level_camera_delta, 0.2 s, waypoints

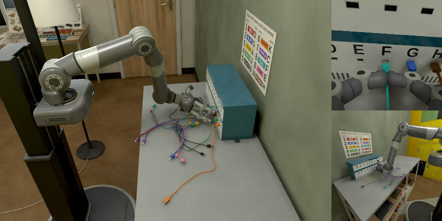R 200 825 1248, 94 34 0, 1 -3 -100, 0, tips 0 -11 158, 30 94 176, 0 9 161, -30 95 176. Base. Camera 893, -3 55 83, 100 5 0

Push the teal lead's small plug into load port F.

R500499500500500500500t500508495i500500500m500484490r500500500 B500500500
